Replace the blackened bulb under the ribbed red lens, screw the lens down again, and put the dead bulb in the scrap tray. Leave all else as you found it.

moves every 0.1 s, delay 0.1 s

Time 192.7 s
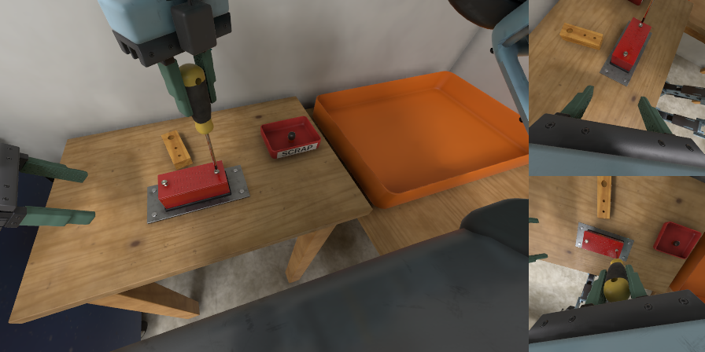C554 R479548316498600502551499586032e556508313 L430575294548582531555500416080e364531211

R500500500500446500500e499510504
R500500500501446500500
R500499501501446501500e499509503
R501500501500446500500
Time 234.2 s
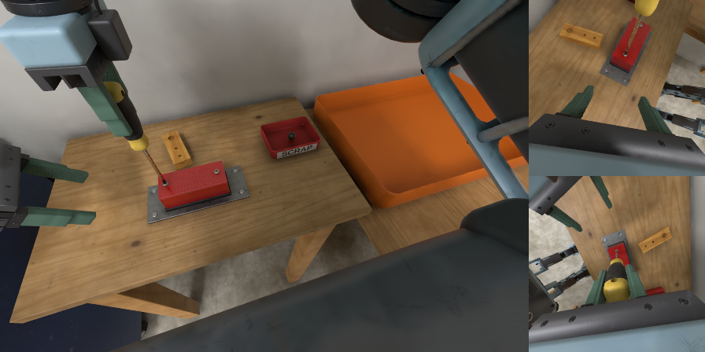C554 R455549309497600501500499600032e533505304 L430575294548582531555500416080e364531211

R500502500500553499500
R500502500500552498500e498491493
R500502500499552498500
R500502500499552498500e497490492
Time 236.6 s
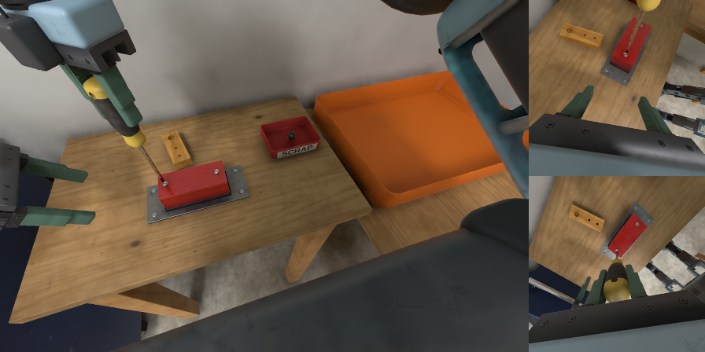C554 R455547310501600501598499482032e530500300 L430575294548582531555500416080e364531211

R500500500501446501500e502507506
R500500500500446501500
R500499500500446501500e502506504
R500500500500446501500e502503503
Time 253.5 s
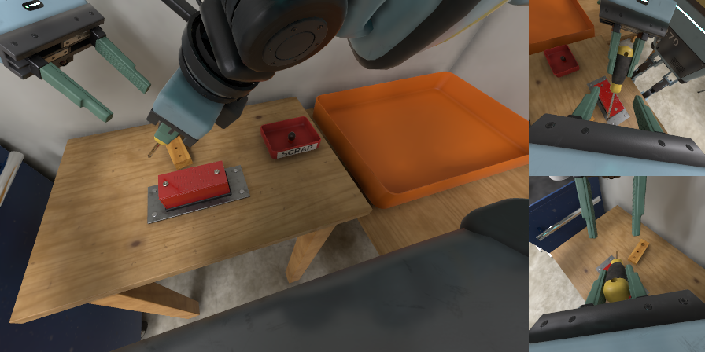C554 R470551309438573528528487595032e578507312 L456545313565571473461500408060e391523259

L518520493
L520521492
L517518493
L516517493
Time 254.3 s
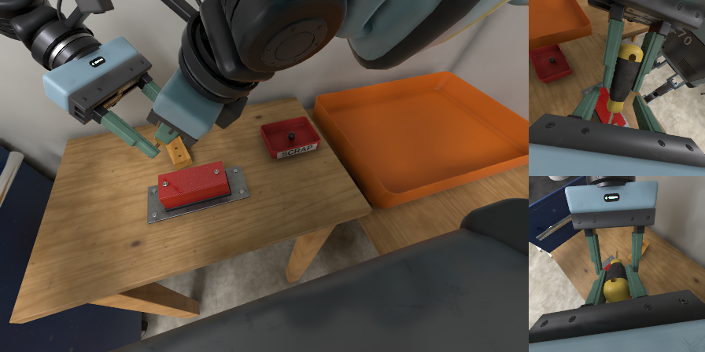C554 R470551309438573528528487595032e578507312 L467557308565571473462500408060e390528259

L500500500500500500460
L500500500500500500460
L500500500500500500460
L500500500500500500462
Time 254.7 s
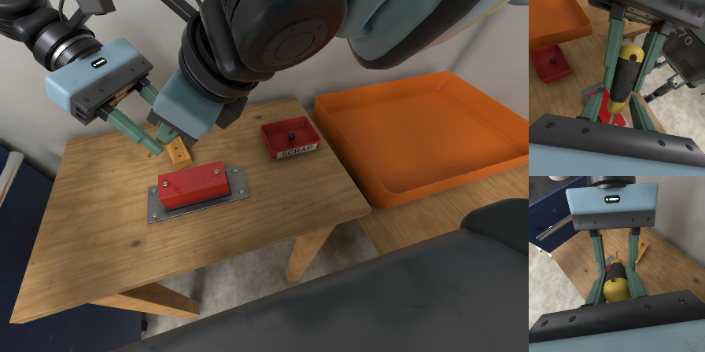C554 R470551309438573528528487595032e578507312 L467557309565571473462500408031e390528259

hold
hold
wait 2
R500500500500500500529
hold
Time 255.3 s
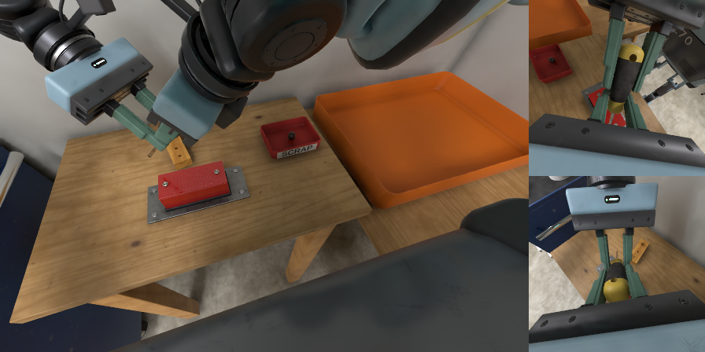C554 R470551309438573528528487595034e578507312 L467557309565571473462500408027e390528259

hold
hold
hold
hold
R505494498
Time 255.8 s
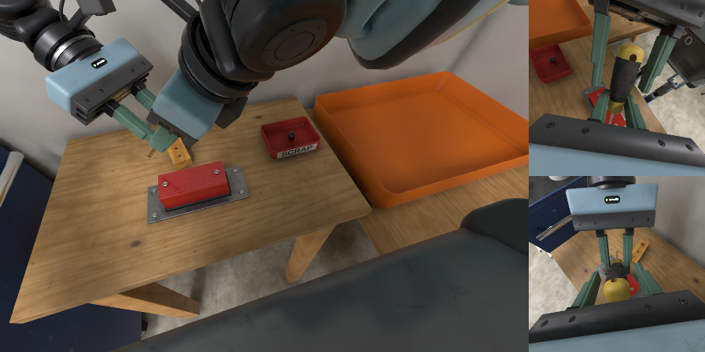C554 R470551309438573528528487595061e578507312 L467557309565571473462500408027e390528259

R514484494e515491493
R522476491e523487489
R528473491e529492489
R533477496497502500500e531507494 L494502498501503501500
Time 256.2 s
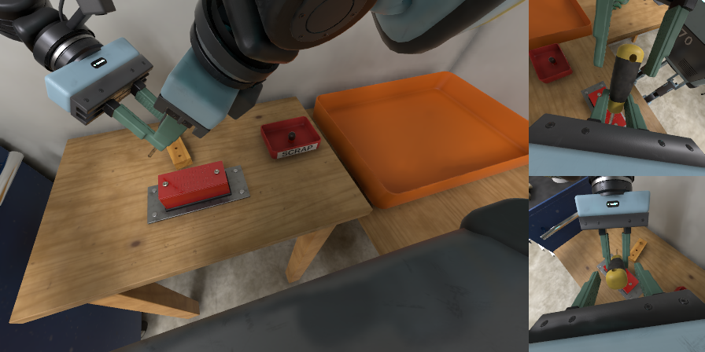C554 R477543306438573528528487595061e587503308 L467557309565571473462500408027e390528259

R537485502494505501500 L483507496504508504500e498497499
R536493507492507502500 L474510495506512507500e498495497
R531497509493506502500 L471510494506515508500e498496497
R521500507495504501500 L470512493506515508500e496497495
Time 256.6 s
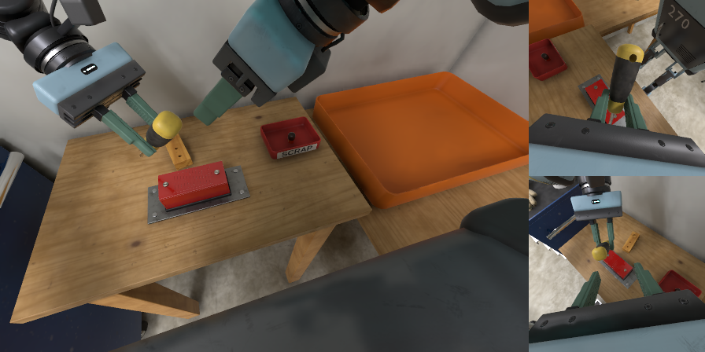C554 R492537307438574526535497593061e603509305 L459560307556577469449503414027e389527258

R509500503 L470512494507515509500
R501501501499501499500 L469512494507515509500
L469511494507515508500
R500500500 L470511494507515508500
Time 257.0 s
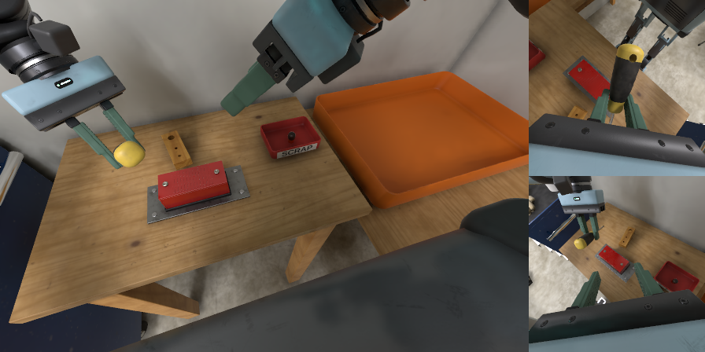C554 R496537308438575525538500593061e605509304 L446566304538586467431503428027e386527255

L470511495507515508500e492497490
L471511495508515507500e491497489
L470511495509515506500e488501486
L470511495509515505500e487501484
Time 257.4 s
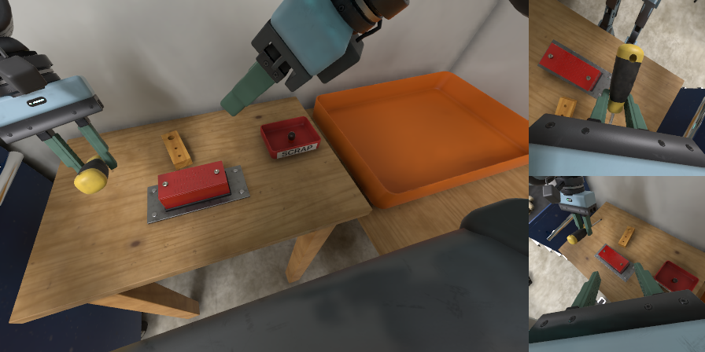C554 R496537308439575525538500593061e605509304 L433570301521593471416502446027e382526250

L471510496510515504500
L472510496510514503500
L472511496510514503500
L472511497510515503500
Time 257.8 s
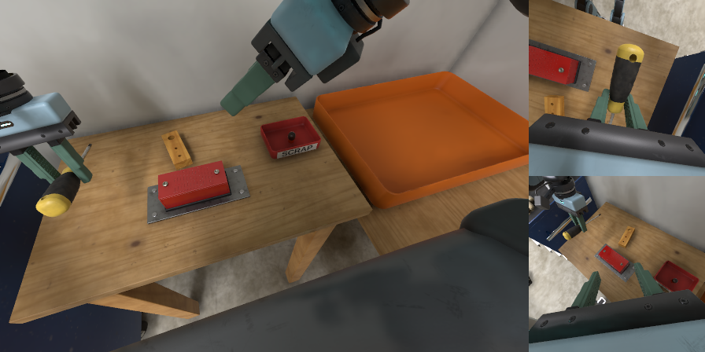C554 R496537308439575525538500593061e605509304 L420575299510598482406503467027e375528242

L472512497510515504500
L473517496510514504500
L474525497509513503500e487508475
L481530498507510502500
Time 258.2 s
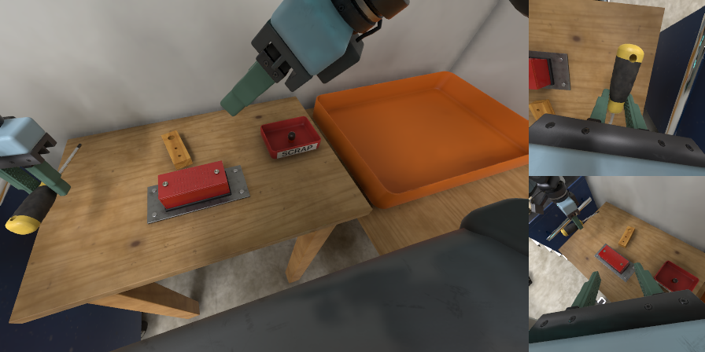C554 R496537308438575525538500593061e605509304 L408582298502600496401501489027e370532231

L491530499504505501500
L498524499
L500514500
L500506501
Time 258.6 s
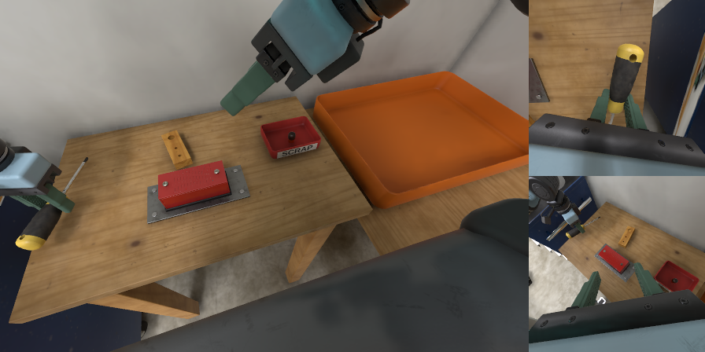C554 R496537308439575525538500593061e605509304 L404594297500600500400500496027e368536229

L500503500
hold
hold
hold
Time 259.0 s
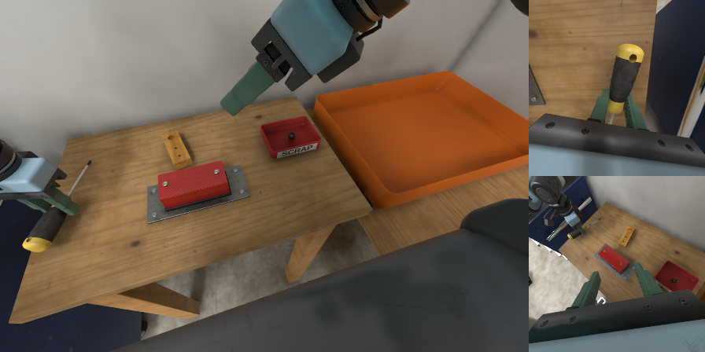C554 R496537308439575525538500593061e605509304 L404595297500600500400500496027e368536229

L500504500
L500509500
L500512500
L501511500
L500507500
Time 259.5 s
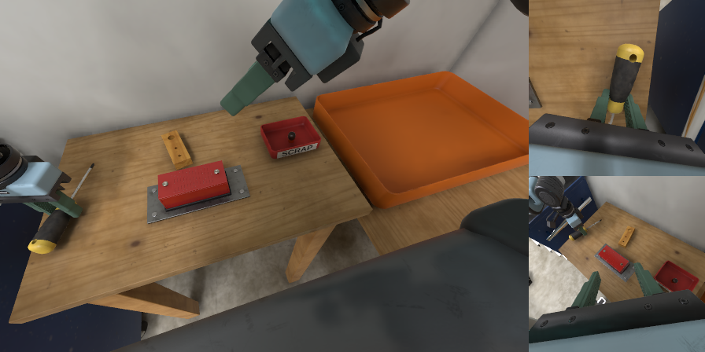C554 R496537308439575525538500593061e605509304 L404599297500600500400500495027e368538229

L500502500500500500533
hold
hold
hold
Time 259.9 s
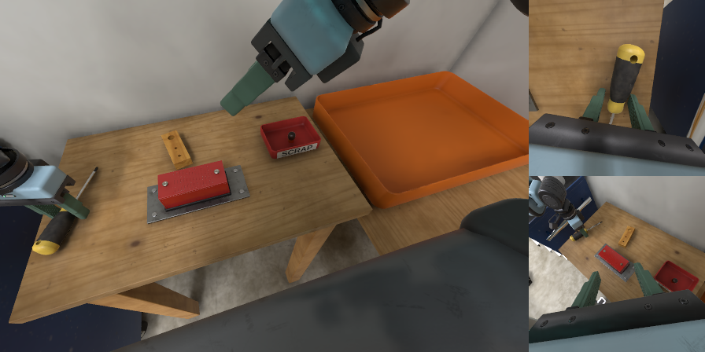C554 R496537308439575525538500593061e605509304 L404600297500600500400500495055e368538229

hold
hold
L500486500
L500472500
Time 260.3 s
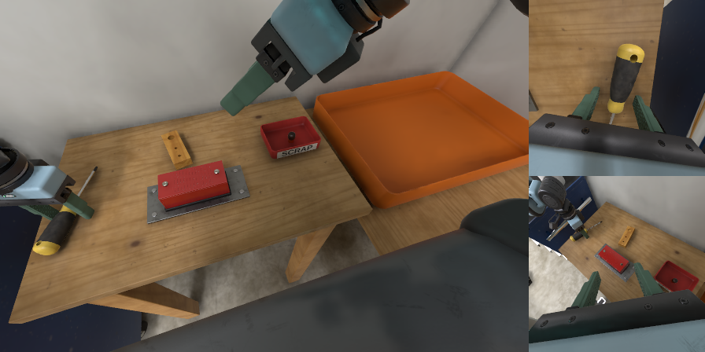C554 R496537308439575525538500593061e605509304 L404598297500600500400500495060e368538229

L500463499e501485500
L500460498e501481500
L501458497
L501460495
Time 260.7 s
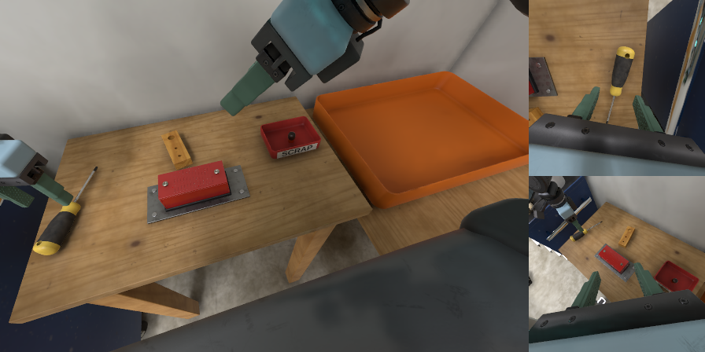C554 R496537308439575525538500593061e605509304 L404581297500600501400500495060e369531228

L501465495
L501472496
L501484498
hold
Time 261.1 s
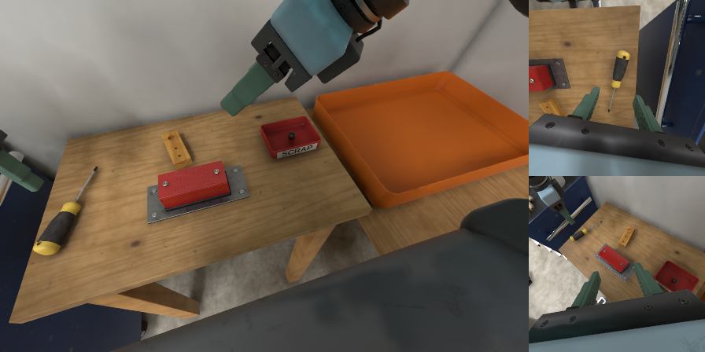C554 R496537308439575525538500593061e605509304 L405569295500600500400500495060e369527228

hold
hold
hold
hold
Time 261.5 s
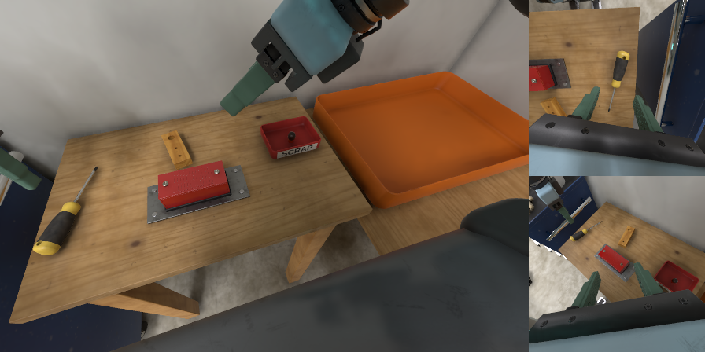C554 R496537308439575525538500593061e605509304 L405569295500600500400500495060e369527228

hold
hold
hold
hold
